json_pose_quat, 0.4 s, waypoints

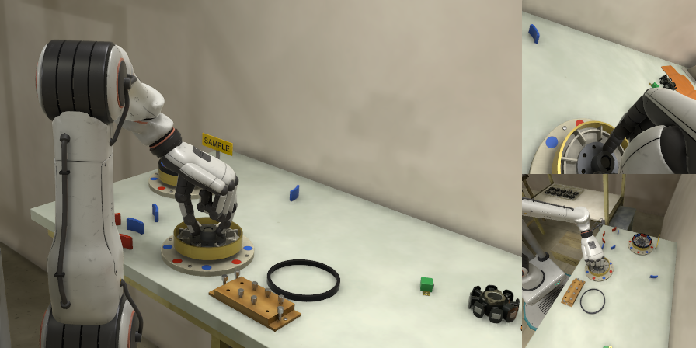R 376 348 908, 0 0 -100, 92 -39 0, 16, tips 21 41 176, 22 91 178, 10 64 89, -15 60 80, -31 60 73. Base. Camera -106 -846 1544, 41 83 -37, 90 -43 4
{"arm": {"position": [0.376, 0.348, 0.908], "rotation": [0.001, 0.835, 0.550, 0.002], "gripper": 0.016, "thumb": [0.021, 0.041, 0.176], "index": [0.022, 0.091, 0.178], "middle": [0.010, 0.064, 0.089], "ring": [-0.015, 0.060, 0.080], "little": [-0.031, 0.060, 0.073]}, "base": [0.000, 0.000, 0.000]}

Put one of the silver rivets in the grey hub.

{"arm": {"position": [0.376, 0.347, 0.938], "gripper": 0.025, "thumb": [0.021, 0.035, 0.176], "index": [0.022, 0.098, 0.178], "middle": [0.009, 0.064, 0.097], "ring": [-0.015, 0.058, 0.086], "little": [-0.030, 0.056, 0.080]}}
